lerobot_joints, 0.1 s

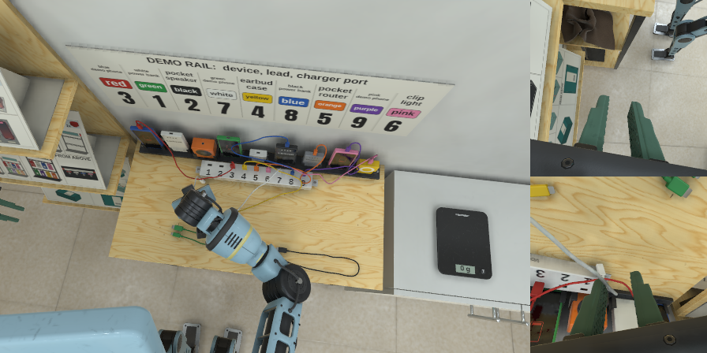R joints 81 13 -58 91 47 -89 26, 567 -4 120, 34 24 -91, -57 82 0, 27. L joints 98 78 -75 85 112 -92 -89, 444 480 168, -6 -41 -91, -99 12 1, 22. Torso joints 450. Base. Camera 343 -249 1123, 30 4 -95, 12 -99 0
{"right_j1.pos": 80.6, "right_j2.pos": 13.1, "right_j3.pos": -58.0, "right_j4.pos": 91.0, "right_j5.pos": 46.8, "right_j6.pos": -89.5, "right_j7.pos": 26.2, "right_grip.pos": 24, "left_j1.pos": 97.7, "left_j2.pos": 77.7, "left_j3.pos": -74.8, "left_j4.pos": 84.8, "left_j5.pos": 111.5, "left_j6.pos": -92.0, "left_j7.pos": -89.0, "left_grip.pos": 20, "t1.pos": 449.9, "forward.pos": 0.0, "left.pos": 0.0, "turn_left.pos": 0.0}

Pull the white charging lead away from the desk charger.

{"right_j1.pos": 80.7, "right_j2.pos": 10.5, "right_j3.pos": -58.2, "right_j4.pos": 88.7, "right_j5.pos": 42.4, "right_j6.pos": -91.1, "right_j7.pos": 34.1, "right_grip.pos": 24, "left_j1.pos": 97.7, "left_j2.pos": 77.8, "left_j3.pos": -74.8, "left_j4.pos": 84.8, "left_j5.pos": 111.6, "left_j6.pos": -92.0, "left_j7.pos": -89.0, "left_grip.pos": 20, "t1.pos": 449.9, "forward.pos": 0.0, "left.pos": 0.0, "turn_left.pos": 0.0}
